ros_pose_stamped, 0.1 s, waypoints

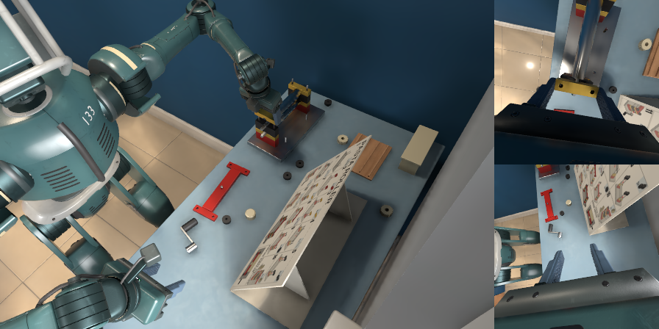R 457 -90 278, -7 57 -82, 100 5 -5, 50. L 299 464 143, -2 25 -97, 100 -4 -3, 75. Base. Camera 764 -178 950, -40 45 -80, 81 59 -7
right_pose: {position: {x: 0.4574, y: -0.0903, z: 0.2782}, orientation: {x: -0.664, y: -0.685, z: -0.188, w: 0.232}}
right_gripper: {position: 0.0503}
left_pose: {position: {x: 0.2988, y: 0.4642, z: 0.1426}, orientation: {x: -0.718, y: -0.685, z: -0.079, w: 0.095}}
left_gripper: {position: 0.0753}
base: {forward: 0.0000, left: 0.0000, turn_left: 0.000}

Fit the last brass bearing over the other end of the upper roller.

right_pose: {position: {x: 0.4576, y: -0.0905, z: 0.2781}, orientation: {x: -0.666, y: -0.682, z: -0.187, w: 0.235}}
left_pose: {position: {x: 0.2995, y: 0.4630, z: 0.1406}, orientation: {x: -0.718, y: -0.685, z: -0.079, w: 0.093}}
left_gripper: {position: 0.0653}
base: {forward: 0.0002, left: 0.0004, turn_left: 0.000}
